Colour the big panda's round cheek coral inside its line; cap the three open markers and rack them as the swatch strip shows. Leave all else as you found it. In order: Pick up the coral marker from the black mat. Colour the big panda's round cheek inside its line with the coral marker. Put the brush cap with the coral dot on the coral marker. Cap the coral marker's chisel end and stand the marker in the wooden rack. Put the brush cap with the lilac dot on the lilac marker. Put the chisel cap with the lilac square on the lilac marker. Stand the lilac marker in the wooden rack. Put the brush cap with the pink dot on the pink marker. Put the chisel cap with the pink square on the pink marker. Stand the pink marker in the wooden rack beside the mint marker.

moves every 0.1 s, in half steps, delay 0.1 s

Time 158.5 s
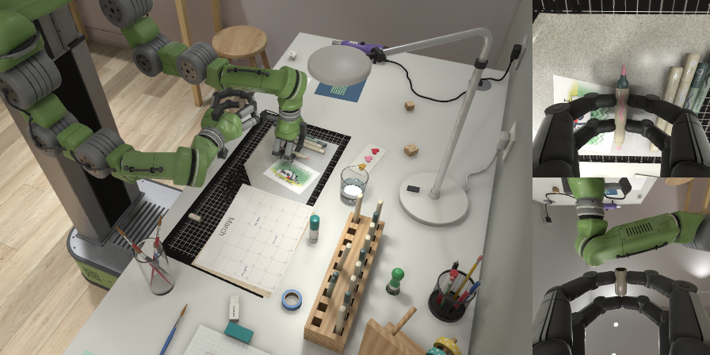C547 R484665474540500592408501540008t519488630i518512630m482506630r482494630e395690453 L512733495499600496542505590009t519513629i518488629m482487629r482512629e446679537

L475454486463454526500
L472456485460448534500
L472458484458448541500
L471458482459448547500
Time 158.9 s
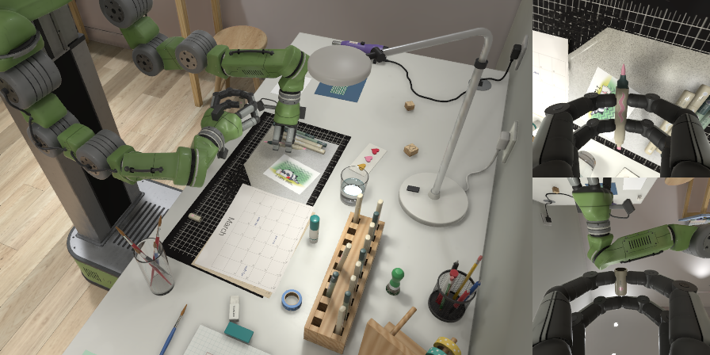C547 R484665474540500592408501540008t519488630i518512630m482506630r482494630e395690453 L506723491485593466505535594009t519513629i518488629m482487629r482512629e445673545

L471458482460450551500
L469460482462454555500
L468460481464458560500
L468460481466464564500
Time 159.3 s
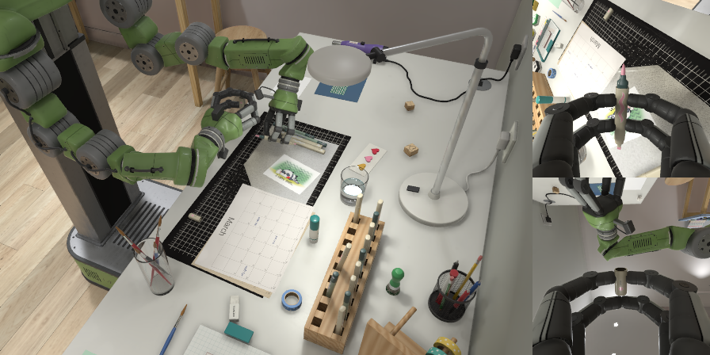C547 R484665474540500592408501540008t519488630i518512630m482506630r482494630e395690453 L499714486472570434456552574009t519513629i518488629m482487629r482512629e443674552

L468462481467468568500
R500500504 L470462480469474571500
R501502508 L467460479469480571500
R503506514 L467460477471484570500
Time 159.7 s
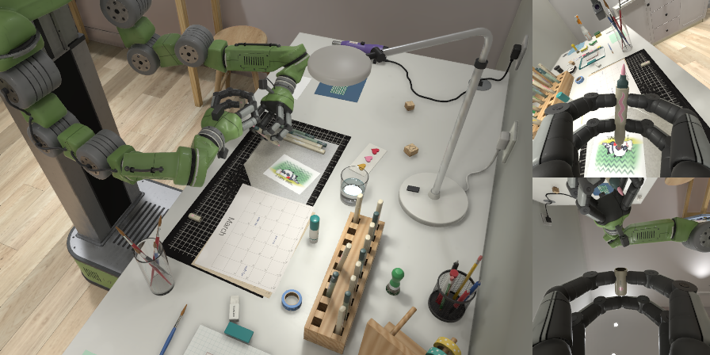C547 R484665474540500592408501540008t519488630i518512630m482506630r482494630e396690453 L493704481462535414420533549009t519513629i518488629m482487629r482512629e441679555

R506510519 L464458476475490564500
R506512519 L467460479481494549500
R505512517 L473466481487498531500
R502510510 L482480488492500516500
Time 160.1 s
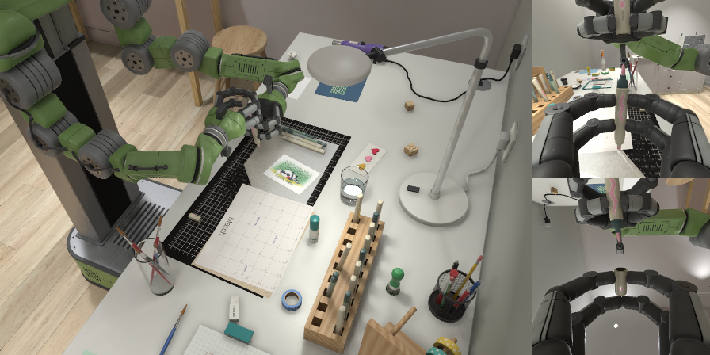C547 R486668478540500592408501540008t519488630i518512630m482506630r482494630e396692455 L486694476461504408408504539009t519513629i518488629m482487629r482512629e437682555

R500506504 L491490495
hold
R498500501
hold
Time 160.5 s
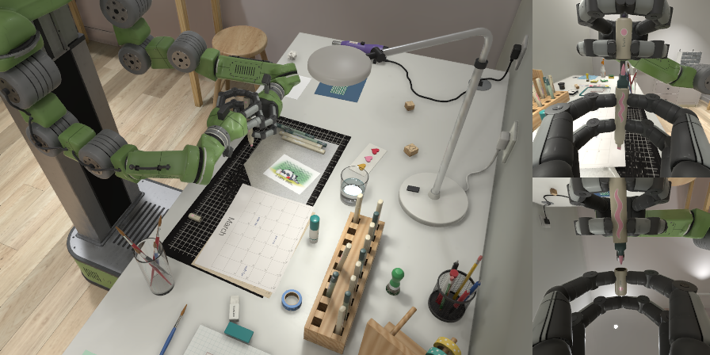C547 R486669479540500592408501540008t519488630i518512630m482506630r482494630e396692455 L485692475460500408408501540009t519513629i518488629m482487629r482512629e436683554

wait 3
R496500502499502498500
R496500502498506496500
R496502502498508494500
R494504502498508494500
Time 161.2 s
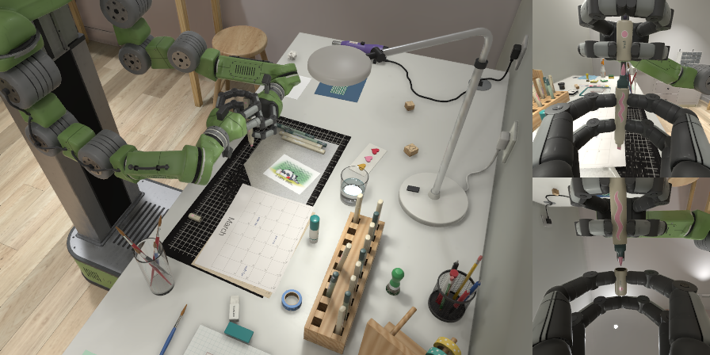C547 R486669479543499590410503543008t519488630i518512630m482506630r482494630e394694456 L485692475460500408408501540009t519513629i518488629m482487629r482512629e436683554

R496508502
R498514501
R500518500
R500518500
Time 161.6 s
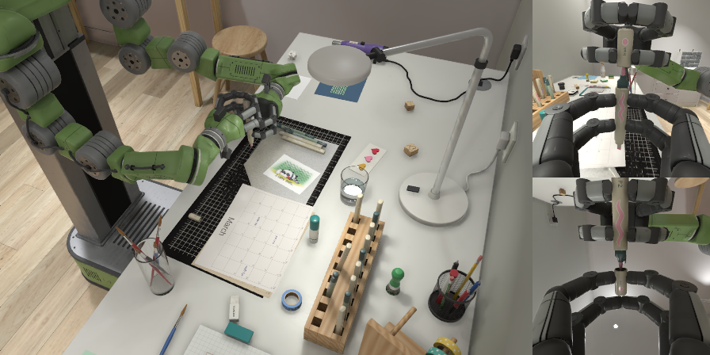C547 R486672479545499589411505545008t519488630i518512630m482506630r482494630e392695457 L485692475460500408408501540009t519513629i518488629m482487629r482512629e436683554

R498518501
R498520501
R498522501 Lt499486492i501522486m501522486r501477485
R498520501 Li501522486m501522487r501477485
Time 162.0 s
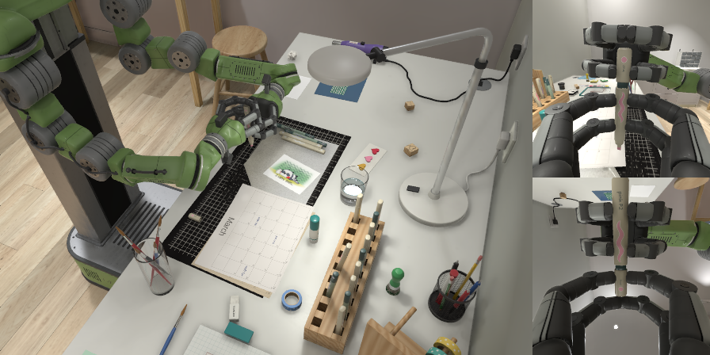C547 R486676479545499589411505545009t519488630i518512630m482506630r482494630e392697458 L485692474460500408408501540009t519512629i518488629m482487629r482512629e436683554

R498522501 Li501522485m501522486r501477485
R498524501 L498494501i501522485m501522486r501477485
R498522501 Li501522485m501523486r501478485
R500520500i501477485 Li501522485m501523486r501477485
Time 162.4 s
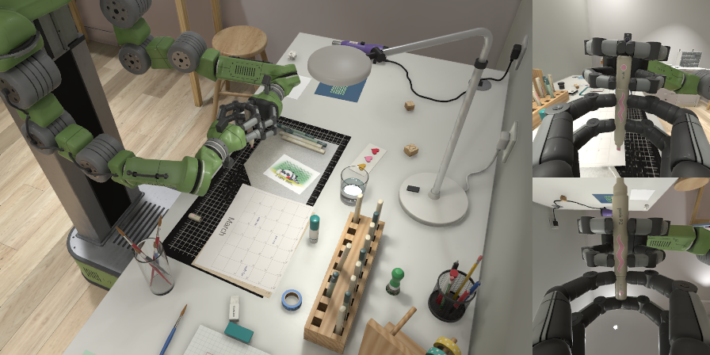C547 R486680479545499589411505545008t519488630i518512630m482506630r482494630e391698458 L485693475460500408408500540009t517513630i518488629m482487629r482511629e436683554

Ri501477485 Li501522486m501522486r501477485
Ri501477486 Li501522486m501522486r501477485
R498508501i501477486 Li501522486m501523486r501477485
Ri501477486 Li501522486m501523486r501477485
Ri501477485 Li501522486m501523486r501477485
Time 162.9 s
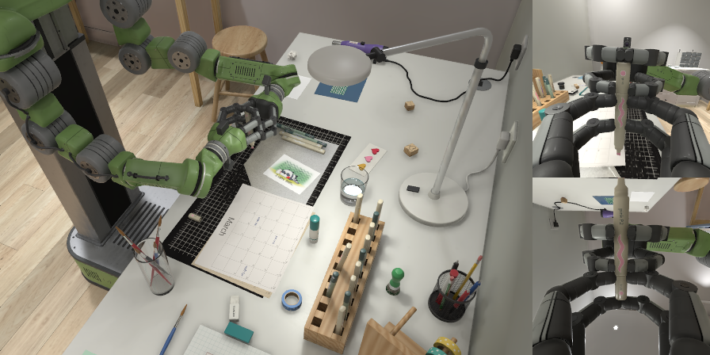C547 R486681479545499589411505545008t519488630i518513630m482506630r482494630e391698458 L485693475460499408408500540009t517512630i518488629m482487629r482511629e436683554

Ri501477485 Li501522486m501522486r501477485
Ri501477485 Li501522486m501522486r501477485
R498504501i501477485 Li501522486m501523486r501477485
R498500501i501477485
R498494501i501476485
R498490501i501476485
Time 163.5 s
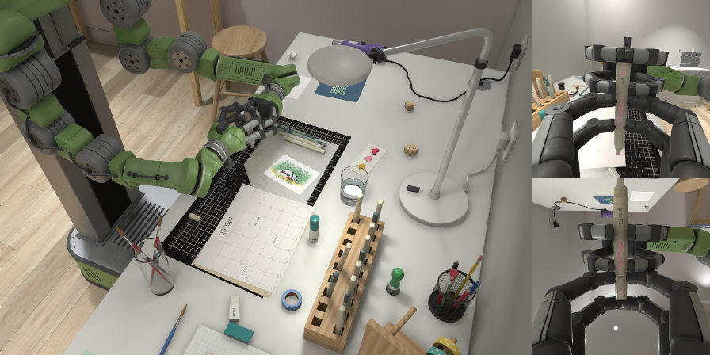C547 R486680479545499589411505545008t519488630i518512630m482506630r482494630e391698458 L485692474460499408408501540009t517513630i518488629m482487629r482511629e436683554

R498490501i501476485
R498492501t500512493i501481490m500483488r500517488
Rt500504497i500493497m500493496r500507496
R496494502501500502500t500499500i500499500m500500501r500500501
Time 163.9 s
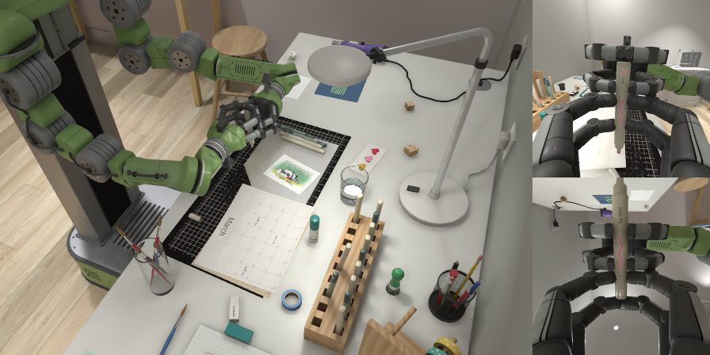C547 R486679479545499589411505545009t519488630i518513630m482506630r482494630e391698458 L485692474460499408408501540009t517512630i518488629m482487629r482511629e436683554

R497494503500500500500i500501500m500501500r500499500
R499496503t500499500i500501500m500502500r500498500
Rt500498499i500502499m500502499r500498499
Rt500495500i500505499m500507499r500493499
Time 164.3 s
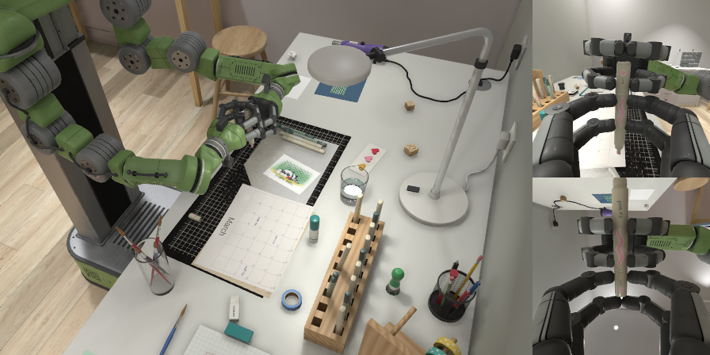C547 R486678479545499589411505545014t519485631i518515631m482508630r482492630e391698458 L485692474460500408408501540009t517513630i518488629m482487629r482511629e436683554

R497500499t500491500i500510499m500513500r500487500
R497500497t500499500i500503500m500506500r500494500
R491500489501500502500t500498500i500504501m500507501r500493501 L499498503
R487500479502500506500t500501500i500499500 L500498506
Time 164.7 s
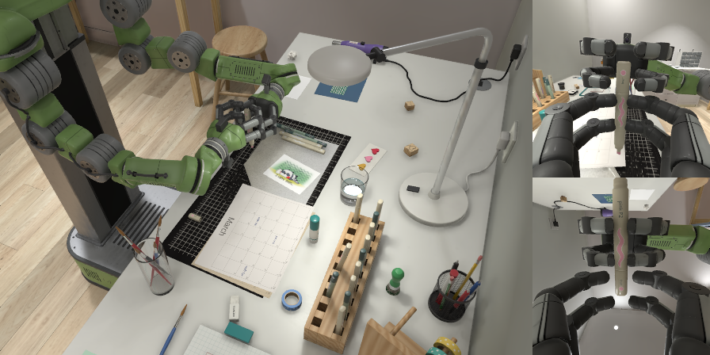C547 R486678478545499589411504545024t519480630i518521630m482517630r482483630e391698457 L485692475460500408408501540009t517513630i518488629m482487629r482511629e436683554

R487504469502502521500i500499500 L504498516
R487508462505502539500r500498500 L509500527
R490516461511504563500 L513500536
R496520463514508581500 L515498541501500502500
